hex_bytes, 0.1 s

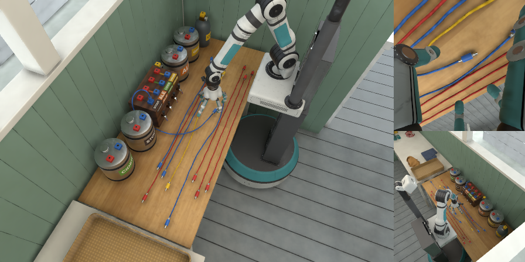R 87 1289 957, 3 100 1, 92 -3 -40, 104, tips 0 -60 146, 112 -37 130, 35 49 146, -35 48 146, -113 -37 129. Base. Camera 1395, 0 86 51, 100 0 0

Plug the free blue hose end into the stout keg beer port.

82B81F7F07EC836953580800800800800800800800800800800800800800800800800800800
